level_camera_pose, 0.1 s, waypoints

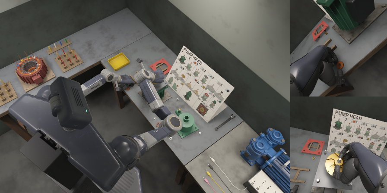R 20 1261 898, -14 93 35, 93 0 37, 10, tips 18 29 107, 18 63 109, 6 45 63, -10 43 56, -22 41 51. L -168 1468 957, 0 100 0, -91 0 -42, 16, tips 17 -25 106, 17 -69 108, 6 -44 74, -9 -41 66, -21 -39 60. Base. Camera 1466, -3 86 52, 100 3 0
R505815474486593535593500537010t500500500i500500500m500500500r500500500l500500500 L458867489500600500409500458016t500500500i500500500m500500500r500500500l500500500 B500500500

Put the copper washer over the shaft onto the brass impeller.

R505815474486593535593500537000t502519490i503481488l501499500 L458867489501600499410500457009t500496500i500508500r500501499
